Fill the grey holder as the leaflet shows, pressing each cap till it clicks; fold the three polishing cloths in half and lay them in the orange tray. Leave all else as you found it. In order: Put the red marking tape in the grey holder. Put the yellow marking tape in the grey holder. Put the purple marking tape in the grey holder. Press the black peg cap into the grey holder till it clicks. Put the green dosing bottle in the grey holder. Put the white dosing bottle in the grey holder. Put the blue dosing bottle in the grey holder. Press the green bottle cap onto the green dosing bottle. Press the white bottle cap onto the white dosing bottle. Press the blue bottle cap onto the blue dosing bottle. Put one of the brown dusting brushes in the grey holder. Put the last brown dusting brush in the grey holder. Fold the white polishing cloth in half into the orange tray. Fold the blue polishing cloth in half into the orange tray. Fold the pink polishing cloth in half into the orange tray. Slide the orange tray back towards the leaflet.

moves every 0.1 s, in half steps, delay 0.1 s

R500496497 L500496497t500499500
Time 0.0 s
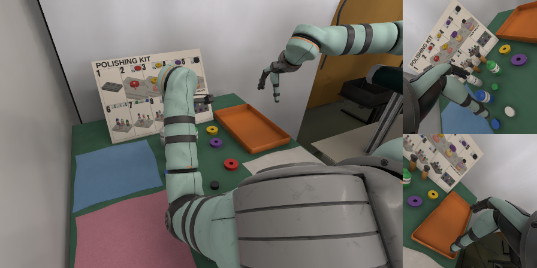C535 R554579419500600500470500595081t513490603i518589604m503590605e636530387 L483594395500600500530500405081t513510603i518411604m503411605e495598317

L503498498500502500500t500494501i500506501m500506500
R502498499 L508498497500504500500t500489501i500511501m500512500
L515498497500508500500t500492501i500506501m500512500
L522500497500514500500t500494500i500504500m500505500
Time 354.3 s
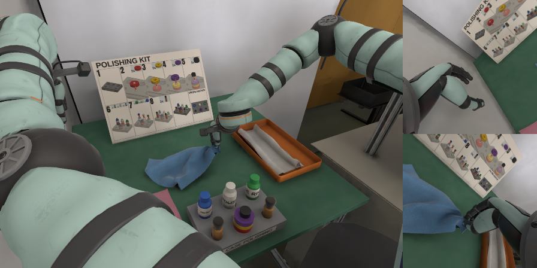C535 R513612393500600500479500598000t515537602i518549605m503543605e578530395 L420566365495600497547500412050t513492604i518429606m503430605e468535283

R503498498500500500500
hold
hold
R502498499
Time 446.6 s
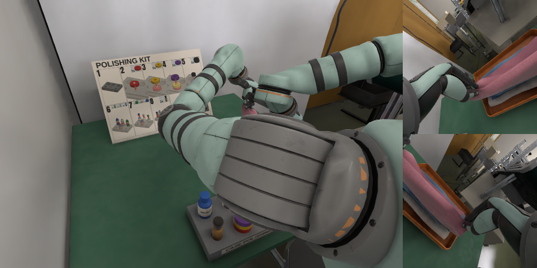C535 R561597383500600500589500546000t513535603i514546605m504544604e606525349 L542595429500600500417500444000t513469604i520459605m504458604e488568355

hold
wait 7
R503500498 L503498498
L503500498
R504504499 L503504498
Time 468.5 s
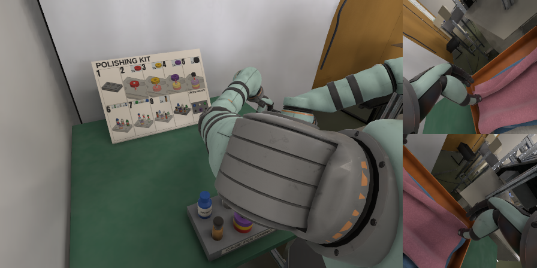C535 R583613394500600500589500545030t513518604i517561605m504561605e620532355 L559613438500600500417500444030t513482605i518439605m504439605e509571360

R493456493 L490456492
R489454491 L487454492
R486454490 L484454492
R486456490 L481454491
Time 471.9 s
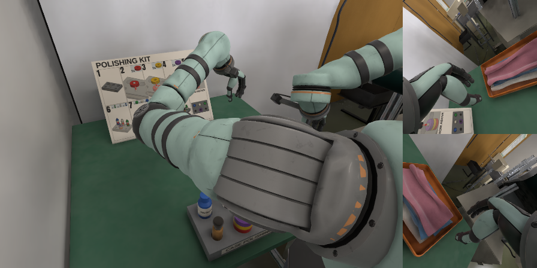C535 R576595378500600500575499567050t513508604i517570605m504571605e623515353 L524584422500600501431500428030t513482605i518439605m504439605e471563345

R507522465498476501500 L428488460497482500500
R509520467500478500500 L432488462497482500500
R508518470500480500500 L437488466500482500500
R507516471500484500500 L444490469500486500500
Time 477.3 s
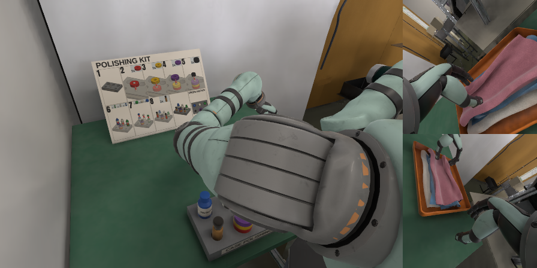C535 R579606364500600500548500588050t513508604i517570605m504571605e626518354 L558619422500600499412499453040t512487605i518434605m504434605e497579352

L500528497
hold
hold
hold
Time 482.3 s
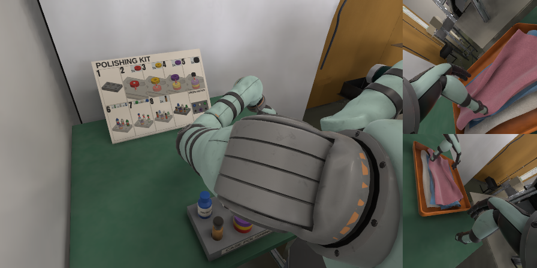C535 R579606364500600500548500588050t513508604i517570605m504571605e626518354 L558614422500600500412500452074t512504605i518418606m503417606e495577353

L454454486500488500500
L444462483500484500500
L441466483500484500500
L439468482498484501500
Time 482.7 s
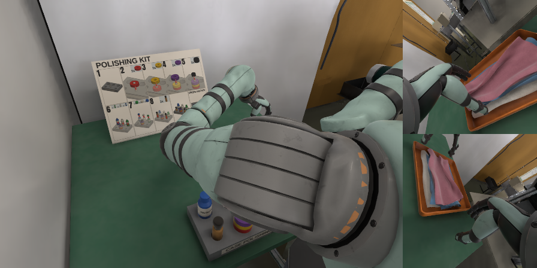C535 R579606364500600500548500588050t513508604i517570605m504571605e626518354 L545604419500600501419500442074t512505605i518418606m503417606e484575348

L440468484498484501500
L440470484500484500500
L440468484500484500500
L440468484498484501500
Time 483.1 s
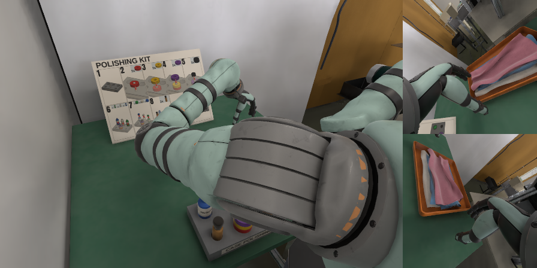C535 R579606364500600500548500588050t513508604i517570605m504571605e626518354 L531598416500600501427500432074t512505605i518418606m503417606e473571343

L439470482498484501500
L439468482500484500500
L440468484500484500500
L440468484498484501500e470480472
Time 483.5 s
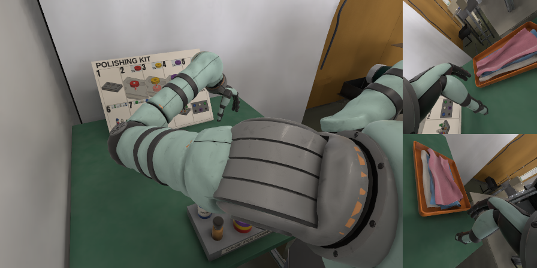C535 R579606364500600500548500588050t513508604i517570605m504571605e626518354 L519592413500600501435500424074t512505605i518418606m503417606e463566335

L441468483498484501500
L444470483500486500500
L448474485500486500500
L454474486498488501500
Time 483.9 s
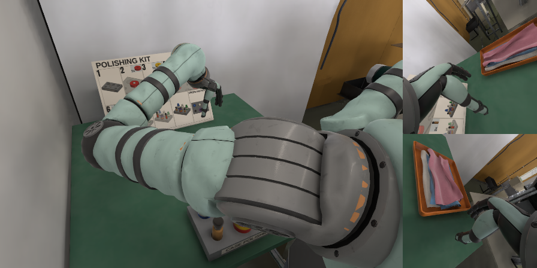C535 R579606364500600500548500588050t513508604i517570605m504571605e626518354 L505586409500600500444500417074t512505605i518418606m503417606e457561328

L460476489498490501500
L466480490500490500500
L471484491500492500500
L477486492500494500500
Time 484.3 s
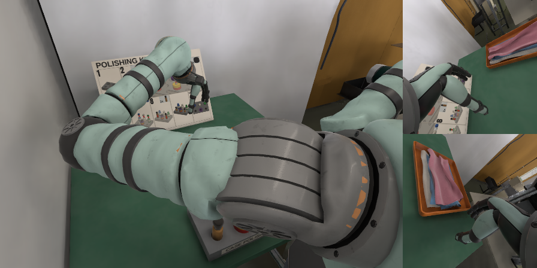C535 R579606364500600500548500588050t513508604i517570605m504571605e626518354 L497582407500600500451500413074t512505605i518418606m503417606e453557324

L484488494500494500500
L491490494
L495494496
hold
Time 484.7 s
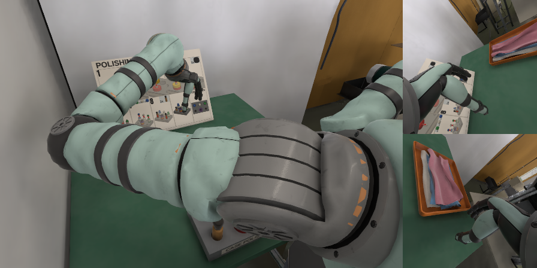C535 R579606364500600500548500588050t513508604i517570605m504571605e626518354 L493581406500600500454500411074t512505605i518418606m503417606e452555322

hold
hold
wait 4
L507496495m500501500
L512498496501502502500t500494500i500506500m500507500
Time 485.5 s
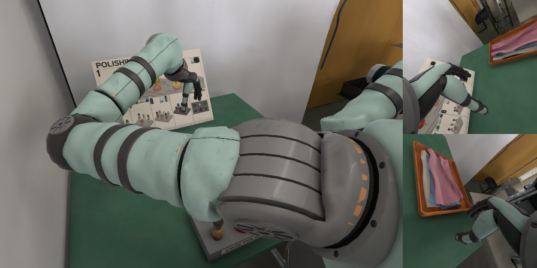C535 R579606364500600500548500588050t513508604i517570605m504571605e626518354 L493581406500600500453500412074t512504605i518418606m503418606e452555322

L520502498501506502500t500489500i500511500m500511500
L528506498500508500500i500510500m500511500
L537510496500510500500t500492499i500510499m500512499
L545512498500512500500t500491500i500510500m500512500
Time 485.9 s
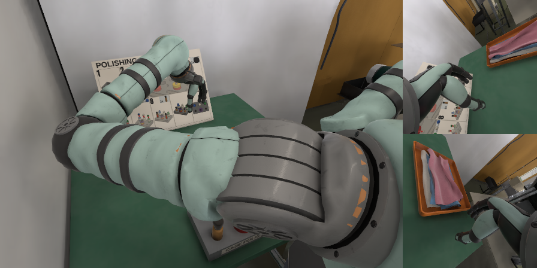C535 R579606364500600500548500588050t513508604i517570605m504571605e626518354 L500583406499600500447499415048t513492605i518431605m503432605e453557324

L552514498500514500500t500490500i500512500m500511500
L559518497500516500500t500490500i500505500m500505500e523532526
L561518496500516500500t500495500i500503500m500501500e526534526
L563518495502516499500t500496499i500505499m500504499
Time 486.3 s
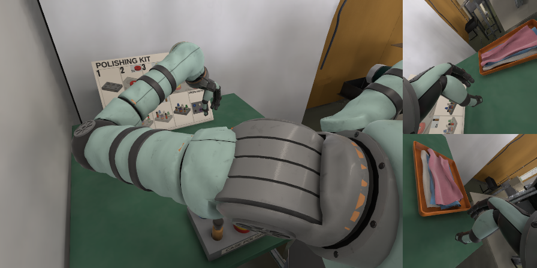C535 R579606364500600500548500588050t513508604i517570605m504571605e626518354 L513588406499600500438499422031t513483605i518439605m503439605e458563330

L564518497502516499500t500499500i500503500m500502500
L562518498500516500500t500496499i500503499
L561518496500518500500t501489498i500506499m500503499
L563518495500518500500t500499500i500499500m500499500
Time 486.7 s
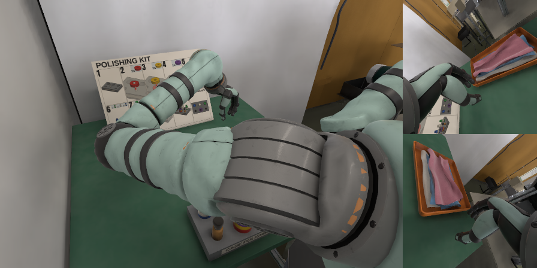C535 R579606364500600500548500588050t513508604i517570605m504571605e626518354 L526593406499600500428499431019t513476604i518445604m504443605e464567336

L563520495500516500500
L562518498502516499500m500498501
L562518498502516499500
L564518497500518500500
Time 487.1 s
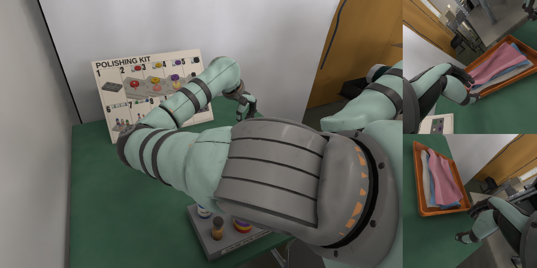C535 R579606364500600500548500588050t513508604i517570605m504571605e626518354 L540598406499600500420499440026t512480604i518442605m503441606e472572341

L563518495500518500500e545524522
L561518496500516500500
L561522496502518499500
L558526499502518499500
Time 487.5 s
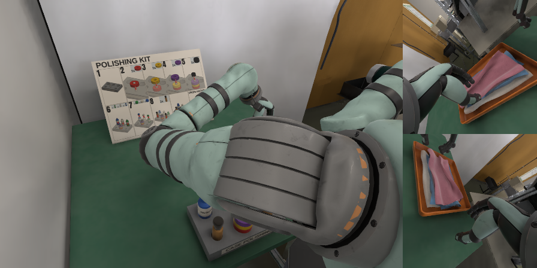C535 R579606364500600500548500588050t513508604i517570605m504571605e626518354 L554603406499600500412499452026t512480604i518442605m503441606e482576346

L550534499500512500500
L542542500
L527552500
L514556500
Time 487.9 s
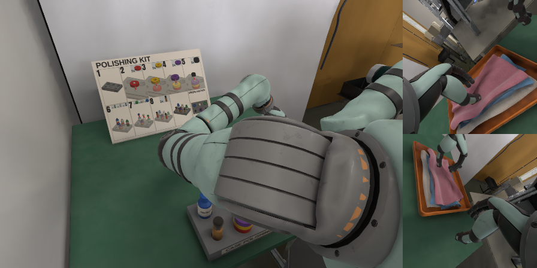C535 R579606364500600500548500588050t513508604i517570605m504571605e626518354 L561615406499600500410499456026t512480604i518442605m503441606e489581347

L506556498
L503552498
L500530497
hold
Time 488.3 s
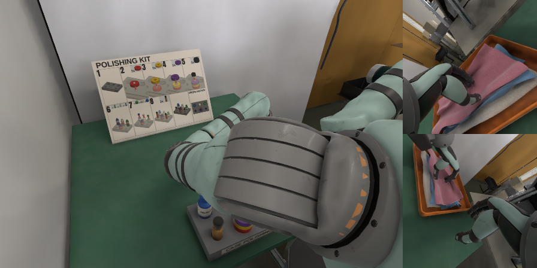C535 R579606364500600500548500588050t513508604i517570605m504571605e626518354 L561624406499600500410499456026t512480604i518442605m503441606e491586344

hold
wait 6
L503498498t500502500i500498500m500498500
Lt500508500i500492500m500493500
L504496499t500513500i500487500m500487500
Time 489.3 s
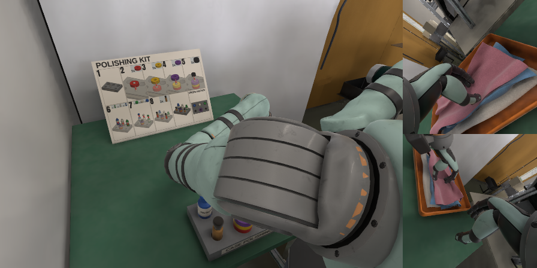C535 R579606364500600500548500588050t513508604i517570605m504571605e626518354 L562624406499600500410499455035t512484604i518437605m503437606e491586344

Lt500515500i500485500m500486500
Li500490500
L504496499
hold
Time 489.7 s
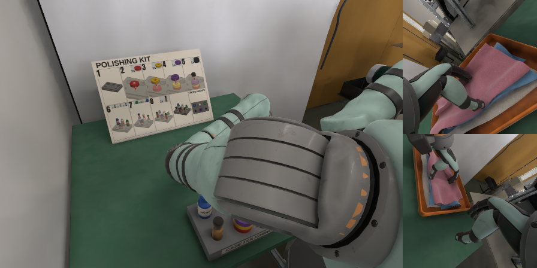C535 R579606364500600500548500588050t513508604i517570605m504571605e626518354 L562624407499600500410499456058t512496605i518425605m503425606e492586345

hold
L503498498
L504498499
L504496499
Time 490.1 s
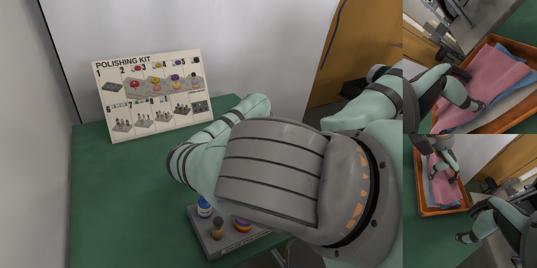C535 R579606364500600500548500588050t513508604i517570605m504571605e626518354 L563624407499600500410499455060t512497604i518425605m503425606e492586345

hold
L503496498
L504496499
hold
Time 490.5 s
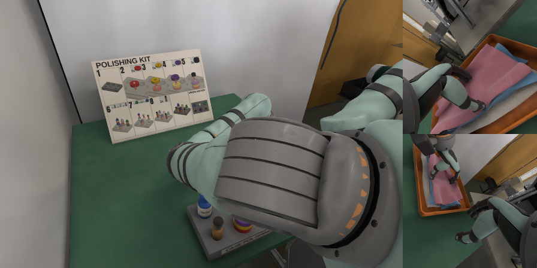C535 R579606364500600500548500588050t513508604i517570605m504571605e626518354 L563624407499600500410499455060t512497604i518425605m503425606e493586345

hold
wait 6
L503494498t500505500i500495500m500495500
L503490498t500510500i500490500m500489500
L504488499t500513499i500490500m500487500
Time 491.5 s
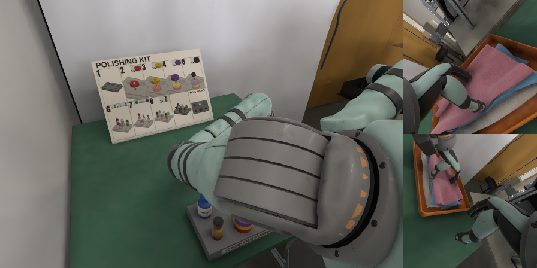C535 R579606364500600500548500588050t513508604i517570605m504571605e626518354 L563623407499600500410499456074t512504605i518417605m503417606e493586345

L504488499
L503488498i500496499
L503490498
L504492499
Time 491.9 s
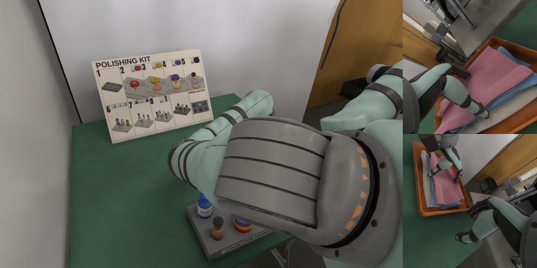C535 R579606364500600500548500588050t513508604i517570605m504571605e626518354 L564621407499600500410499455081t512511603i518412605m503411606e493585346

L504496499
L504496499
L504496499
L504496499
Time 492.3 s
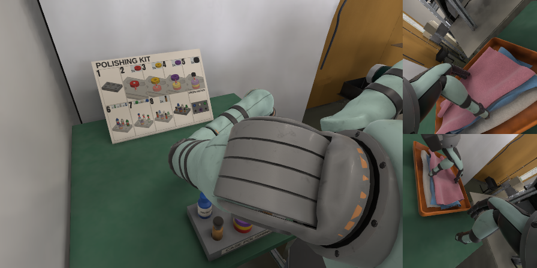C535 R579606364500600500548500588050t513508604i517570605m504571605e626518354 L565621408499600500410499455081t512511603i518412605m503411606e494585347

hold
L504498499
hold
L503496498
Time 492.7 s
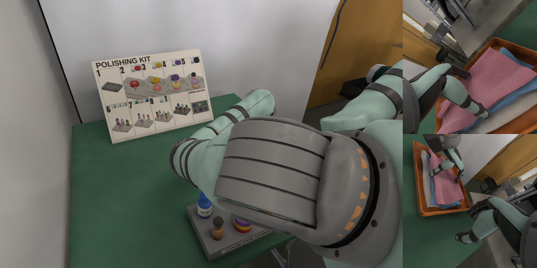C535 R579606364500600500548500588050t513508604i517570605m504571605e626518354 L565621408499600500410499455081t512511603i518412605m503411606e494585347

hold
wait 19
L502492499
L500488497
L500482497
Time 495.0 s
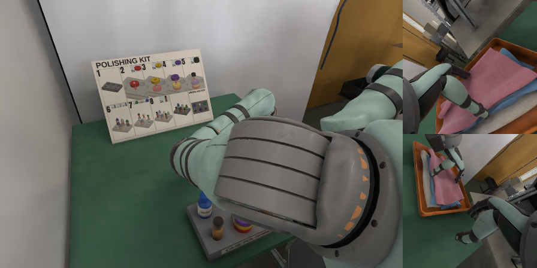C535 R579606364500600500548500588050t513508604i517570605m504571605e626518354 L565620408499600500410499456081t512511603i518412605m503411606e494584347

L500474497
L500466497
L497460500e499490508
L485458503
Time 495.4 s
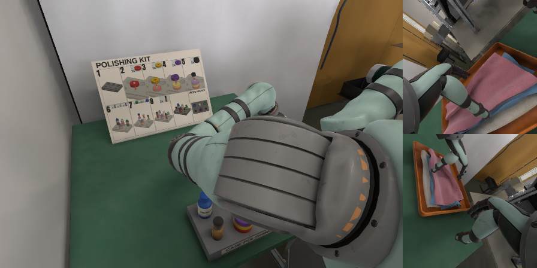C535 R579606364500600500548500588050t513508604i517570605m504571605e626518354 L564612408499600500410500455081t512511603i518412605m503411606e493582348

L471458508
L462464509
L456470511
L453474513
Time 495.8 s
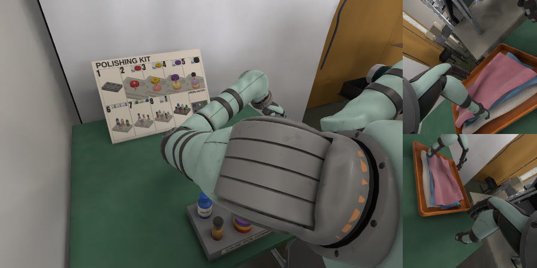C535 R579606364500600500548500588050t513508604i517570605m504571605e626518354 L555606411499600500410500456081t512511603i518412605m503411606e488578349

L453476513
L456478511
L459480512
L462480509
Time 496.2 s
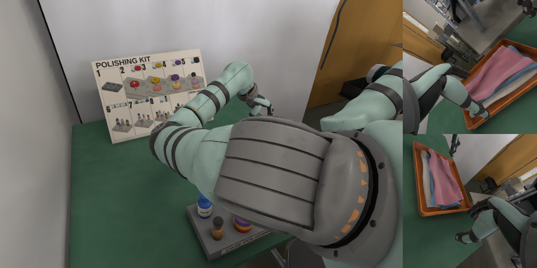C535 R579606364500600500548500588050t513508604i517570605m504571605e626518354 L545602414499600500410500455081t512511603i518412605m503411606e483574348

L467482509
L473484507
L477486506
L483490504
